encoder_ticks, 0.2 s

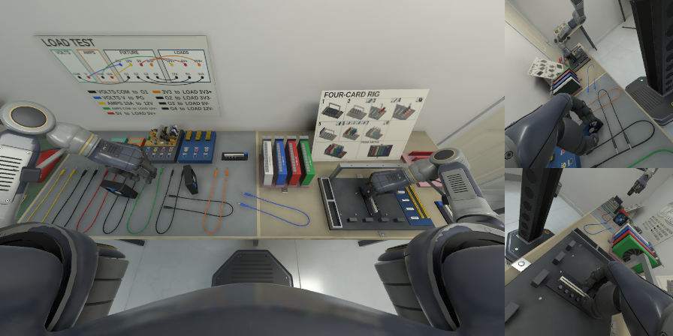R joints 81 62 -81 56 95 -98 -116, 367 -465 33, 1 1 -100, -2 100 1, 3, tips 15 37 124, 24 55 125, 5 55 125, -10 43 56, -22 42 51. L joints 86 70 -73 98 109 -101 -74, 347 328 208, 0 -1 -100, 0 100 -1, 23, tips 15 -28 124, 24 -65 125, 6 -66 125, -10 -40 66, -21 -39 60. Torso joints 620. Base. Head 0 57. Camera 102 0 648, 54 0 -84, 0 -100 0
2967,2749,1126,2690,3134,935,727,3,15,37,124,24,55,125,5,55,125,-10,43,56,-22,42,51,3023,2844,1222,3161,3293,893,1209,23,15,-28,124,24,-65,125,6,-66,125,-10,-40,66,-21,-39,60,620,0,0,2048,2047,2699

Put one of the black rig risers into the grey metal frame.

2965,2743,1125,2681,3130,940,720,1,17,55,118,22,48,122,5,45,120,-10,42,56,-21,41,51,3023,2844,1222,3161,3293,893,1209,23,15,-27,125,24,-66,125,6,-65,125,-10,-40,66,-21,-39,59,620,0,0,2048,2046,2699
